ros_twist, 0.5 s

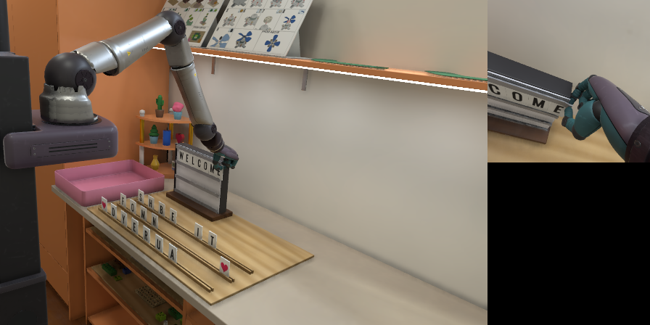R 667 138 214, 12 26 -96, 99 -9 10, 0, tips 17 38 107, 19 52 109, 6 45 63, -10 43 56, -22 42 51. Base. Camera -298 -1041 696, 64 71 -28, 75 -65 8

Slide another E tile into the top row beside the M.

twist: {linear: {x: 0.000, y: 0.000, z: 0.000}, angular: {x: 0.00, y: 0.00, z: 0.00}}
gripper: {position: 0.008}
thumb: {thumb_x: 0.002, thumb_y: -0.012, thumb_z: 0.000}
index: {index_x: -0.002, index_y: 0.024, index_z: -0.001}
middle: {middle_x: 0.000, middle_y: 0.000, middle_z: 0.013}
ring: {ring_x: 0.000, ring_y: -0.005, ring_z: 0.012}
little: {little_x: 0.001, little_y: -0.005, little_z: 0.011}
cmd_vel: {linear: {x: 0.000, y: 0.000}, angular: {z: 0.000}}
